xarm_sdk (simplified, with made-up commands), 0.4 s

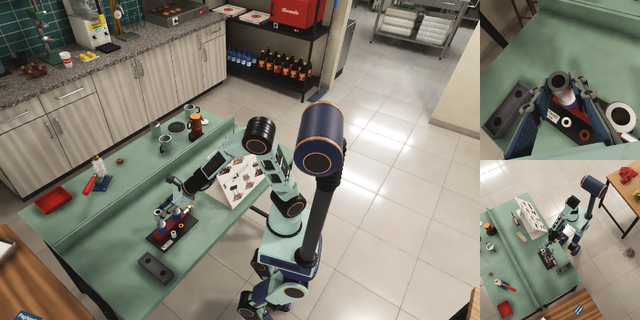R 541 117 162, 65 31 -69, 42 -91 0, 34. Base. Camera -18 810 1199, 22 -72 -66, -96 -30 1
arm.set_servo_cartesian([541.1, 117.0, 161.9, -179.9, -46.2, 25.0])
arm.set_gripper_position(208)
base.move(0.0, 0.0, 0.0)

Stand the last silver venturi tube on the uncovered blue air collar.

arm.set_servo_cartesian([541.1, 117.0, 159.9, -180.6, -46.0, 25.6])
arm.set_gripper_position(320)
